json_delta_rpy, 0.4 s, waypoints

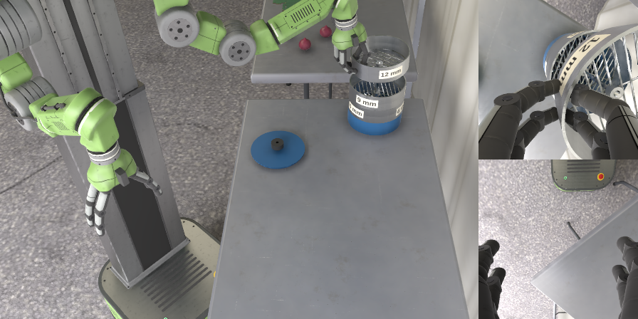R 342 -183 319, 0 0 -100, 0 100 0, 126, tips 18 -74 147, 18 74 147, -18 74 147, -18 -74 147. L 311 629 228, 8 18 -98, 41 89 20, 0, tips 18 8 145, 18 -3 145, -18 -4 145, -18 7 146. Base. Camera 1097 -440 1132, -57 44 -69, 68 73 -10

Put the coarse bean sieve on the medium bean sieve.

{"right": {"position": {"x": 0.0, "y": 0.1, "z": 0.0}, "rotation": {"roll": 0.0, "pitch": -0.1, "yaw": 0.0}}, "left": {"position": {"x": 0.4, "y": 1.2, "z": -31.2}, "rotation": {"roll": -3.0, "pitch": 1.5, "yaw": -0.1}, "thumb": {"thumb_x": 0.6, "thumb_y": -31.7, "thumb_z": -22.7}, "index": {"index_x": 0.0, "index_y": 41.9, "index_z": -35.4}, "middle": {"middle_x": -0.5, "middle_y": 40.7, "middle_z": -33.5}, "ring": {"ring_x": 0.0, "ring_y": -44.5, "ring_z": -37.3}}}
